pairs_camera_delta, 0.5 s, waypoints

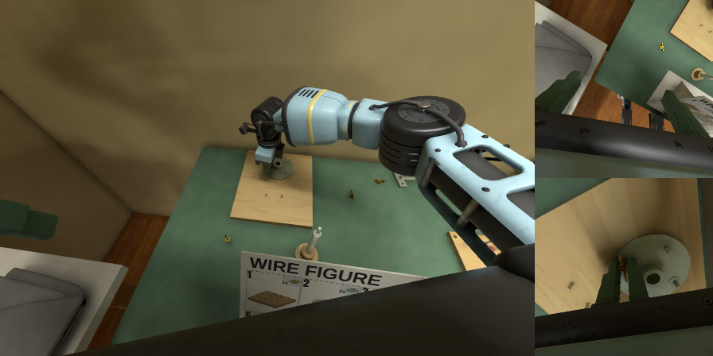R 4 -29 662, 0 62 79, 30 -75 59, 12. L -249 47 157, -5 40 91, 98 -13 11, 110. Base. Head -10 52. Camera 533, 0 -62 -79

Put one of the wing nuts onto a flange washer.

R: position x=+0 y=+0 z=+0 grip=+15 | L: position x=+0 y=+0 z=+0 | base forward=+0 left=+0 turn_left=+0.0
